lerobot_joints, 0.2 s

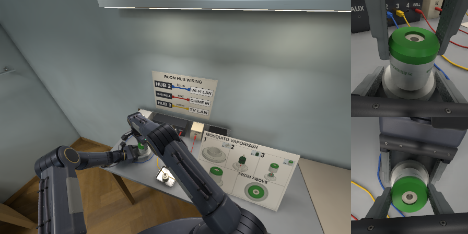R joints -33 79 -27 44 9 68 79, 612 52 75, 0 0 -100, 84 54 0, 59. L joints 12 74 -1 72 71 54 36, 611 55 16, 28 -89 -37, -95 -30 1, 87. Torso joints 546. Base. Camera 57 -20 768, 73 -19 -66, -25 -97 0
{"right_j1.pos": -33.0, "right_j2.pos": 79.3, "right_j3.pos": -27.2, "right_j4.pos": 43.6, "right_j5.pos": 9.2, "right_j6.pos": 67.6, "right_j7.pos": 78.9, "right_grip.pos": 54, "left_j1.pos": 12.4, "left_j2.pos": 74.2, "left_j3.pos": -1.3, "left_j4.pos": 71.8, "left_j5.pos": 71.2, "left_j6.pos": 53.6, "left_j7.pos": 35.9, "left_grip.pos": 79, "t1.pos": 546.2, "forward.pos": 0.0, "left.pos": 0.0, "turn_left.pos": 0.0}

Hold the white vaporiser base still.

{"right_j1.pos": -34.3, "right_j2.pos": 80.4, "right_j3.pos": -31.6, "right_j4.pos": 43.1, "right_j5.pos": 14.0, "right_j6.pos": 68.3, "right_j7.pos": 105.1, "right_grip.pos": 45, "left_j1.pos": 12.5, "left_j2.pos": 74.2, "left_j3.pos": -1.2, "left_j4.pos": 71.9, "left_j5.pos": 71.3, "left_j6.pos": 53.6, "left_j7.pos": 35.8, "left_grip.pos": 70, "t1.pos": 546.3, "forward.pos": -0.1, "left.pos": 0.0, "turn_left.pos": 0.0}
